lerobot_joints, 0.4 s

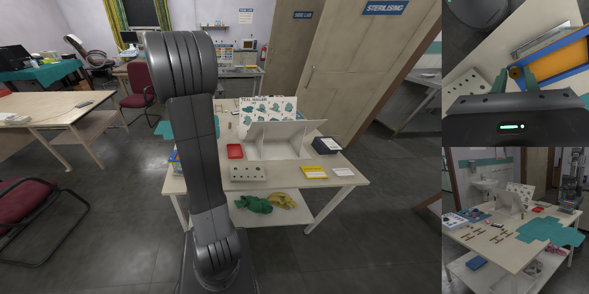R joints -17 24 101 0 55 -130, 460 57 145, 0 0 -100, 54 84 0, 33. Torso joints 443. Base. Head -4 40. Camera -84 -5 674, 76 -5 -64, -7 -100 0
{"j1.pos": -17.4, "j2.pos": 24.3, "j3.pos": 100.6, "j4.pos": -0.1, "j5.pos": 55.2, "j6.pos": -130.1, "grip.pos": 30, "t1.pos": 442.9, "forward.pos": 0.0, "left.pos": 0.0, "turn_left.pos": 0.0, "pan.pos": -4.0, "tilt.pos": 40.1}

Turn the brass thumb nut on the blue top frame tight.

{"j1.pos": -17.4, "j2.pos": 24.1, "j3.pos": 100.7, "j4.pos": -0.2, "j5.pos": 55.0, "j6.pos": -160.8, "grip.pos": 30, "t1.pos": 442.9, "forward.pos": 0.1, "left.pos": 0.1, "turn_left.pos": 0.0, "pan.pos": -3.9, "tilt.pos": 40.1}
